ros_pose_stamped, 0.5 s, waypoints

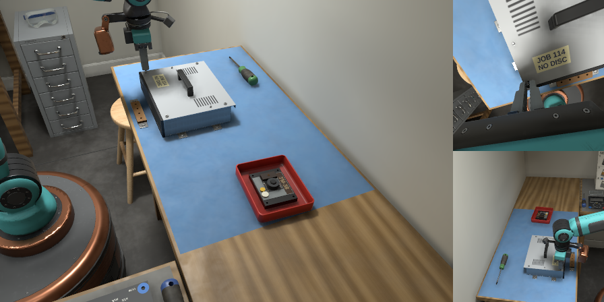R 517 5 85, 0 0 -100, -27 -96 0, 8. Camera 195 -957 633, 40 62 -67, 85 -52 3
pose: {position: {x: 0.5172, y: 0.0049, z: 0.0853}, orientation: {x: -0.991, y: 0.135, z: -0.001, w: 0.000}}
gripper: {position: 0.0076}

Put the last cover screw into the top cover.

pose: {position: {x: 0.5179, y: 0.0048, z: 0.0801}, orientation: {x: -0.995, y: 0.101, z: -0.001, w: 0.000}}
gripper: {position: 0.0004}
